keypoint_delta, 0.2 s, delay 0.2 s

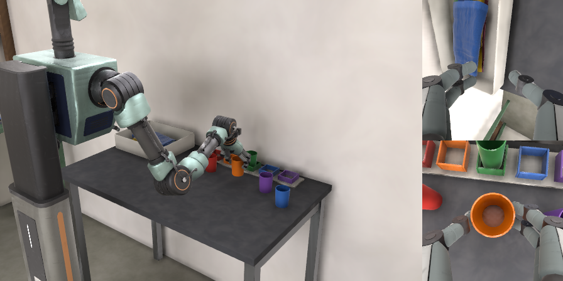R 101 752 1587, 24 85 47, 89 0 -46, 45, tips 0 -31 146, 12 32 147, -12 30 147. L -411 677 1848, 34 86 37, -52 50 -69, 46, tips 0 32 145, 12 -31 146, -12 -31 147. Base. Camera 844, 0 38 92, 100 1 0

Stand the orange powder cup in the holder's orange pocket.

R490469539511499494485499508t500510498i500492499m500493499 L500500500502498503498502497t500500500i500500500m500501500 B500500500
